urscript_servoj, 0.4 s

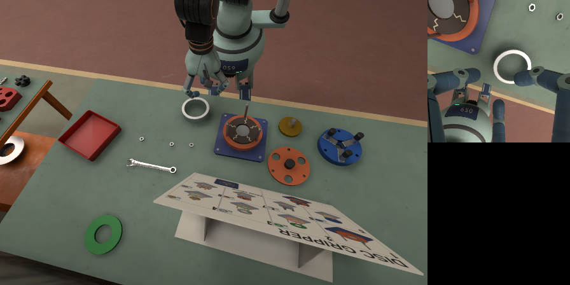R joints 17 7 114 4 49 91, 380 -116 147, 0 0 -100, -33 -94 0, 49, tips 0 -36 138, 26 15 133, -27 15 133. Torso joints 224. Base. Camera 817 -82 614, -48 -1 -88, 1 100 -2
servoj([0.2925, 0.1276, 1.9885, 0.0614, 0.8621, 1.5823])
rq_move(168)
set_thumb([0.000, -0.036, 0.138])
set_index([0.026, 0.015, 0.133])
set_middle([-0.027, 0.015, 0.133])
set_torso([0.224])
set_base([0.000, 0.000, 0.0000])

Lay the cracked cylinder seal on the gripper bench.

servoj([0.1985, 0.1505, 1.9446, 0.0523, 0.8765, 1.9126])
rq_move(176)
set_thumb([0.000, -0.031, 0.134])
set_index([0.025, 0.015, 0.132])
set_middle([-0.025, 0.014, 0.133])
